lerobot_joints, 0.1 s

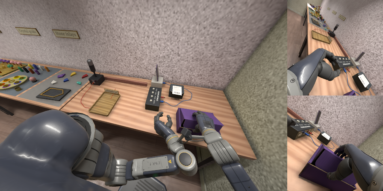R joints 56 36 -93 116 1 -57 40, 504 -73 118, 42 13 -90, 86 26 44, 72, tips 15 4 124, 21 91 125, 4 90 125, -12 89 122, -27 89 109. L joints -59 12 1 101 -82 -109 151, 427 91 167, 94 15 -29, 16 -99 2, 21, tips 15 -29 124, 24 -64 126, 6 -65 126, -10 -40 66, -21 -39 59. Torso joints 562. Base. Head 30 44. Camera 103 40 627, 62 36 -70, 50 -87 0
{"right_j1.pos": 56.4, "right_j2.pos": 36.4, "right_j3.pos": -92.9, "right_j4.pos": 116.4, "right_j5.pos": 1.4, "right_j6.pos": -57.5, "right_j7.pos": 40.1, "right_grip.pos": 75, "right_thumb_x.pos": 15.1, "right_thumb_y.pos": 3.8, "right_thumb_z.pos": 124.4, "right_index_x.pos": 21.0, "right_index_y.pos": 90.5, "right_index_z.pos": 125.1, "right_middle_x.pos": 4.0, "right_middle_y.pos": 90.4, "right_middle_z.pos": 125.1, "right_ring_x.pos": -12.3, "right_ring_y.pos": 89.4, "right_ring_z.pos": 121.6, "right_little_x.pos": -27.4, "right_little_y.pos": 88.5, "right_little_z.pos": 109.4, "left_j1.pos": -59.1, "left_j2.pos": 11.5, "left_j3.pos": 1.4, "left_j4.pos": 100.9, "left_j5.pos": -82.3, "left_j6.pos": -109.1, "left_j7.pos": 151.3, "left_grip.pos": 21, "left_thumb_x.pos": 14.9, "left_thumb_y.pos": -29.0, "left_thumb_z.pos": 124.4, "left_index_x.pos": 24.2, "left_index_y.pos": -64.5, "left_index_z.pos": 125.8, "left_middle_x.pos": 6.1, "left_middle_y.pos": -64.6, "left_middle_z.pos": 125.5, "left_ring_x.pos": -9.6, "left_ring_y.pos": -40.2, "left_ring_z.pos": 65.6, "left_little_x.pos": -21.4, "left_little_y.pos": -39.1, "left_little_z.pos": 59.5, "t1.pos": 561.7, "forward.pos": 0.0, "left.pos": 0.0, "turn_left.pos": 0.0, "pan.pos": 30.0, "tilt.pos": 44.2}

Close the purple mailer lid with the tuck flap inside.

{"right_j1.pos": 54.3, "right_j2.pos": 38.0, "right_j3.pos": -91.1, "right_j4.pos": 116.4, "right_j5.pos": 5.1, "right_j6.pos": -61.5, "right_j7.pos": 39.4, "right_grip.pos": 74, "right_thumb_x.pos": 14.9, "right_thumb_y.pos": 4.1, "right_thumb_z.pos": 124.4, "right_index_x.pos": 21.0, "right_index_y.pos": 91.0, "right_index_z.pos": 125.2, "right_middle_x.pos": 4.1, "right_middle_y.pos": 90.4, "right_middle_z.pos": 125.1, "right_ring_x.pos": -12.3, "right_ring_y.pos": 90.2, "right_ring_z.pos": 121.7, "right_little_x.pos": -27.4, "right_little_y.pos": 91.5, "right_little_z.pos": 108.4, "left_j1.pos": -59.1, "left_j2.pos": 11.6, "left_j3.pos": 1.4, "left_j4.pos": 100.9, "left_j5.pos": -82.3, "left_j6.pos": -109.1, "left_j7.pos": 151.3, "left_grip.pos": 22, "left_thumb_x.pos": 14.8, "left_thumb_y.pos": -29.1, "left_thumb_z.pos": 124.3, "left_index_x.pos": 24.2, "left_index_y.pos": -65.2, "left_index_z.pos": 125.5, "left_middle_x.pos": 6.0, "left_middle_y.pos": -64.7, "left_middle_z.pos": 125.5, "left_ring_x.pos": -9.7, "left_ring_y.pos": -40.1, "left_ring_z.pos": 65.6, "left_little_x.pos": -21.2, "left_little_y.pos": -39.3, "left_little_z.pos": 59.9, "t1.pos": 561.6, "forward.pos": -0.1, "left.pos": -0.1, "turn_left.pos": 0.0, "pan.pos": 30.0, "tilt.pos": 44.2}
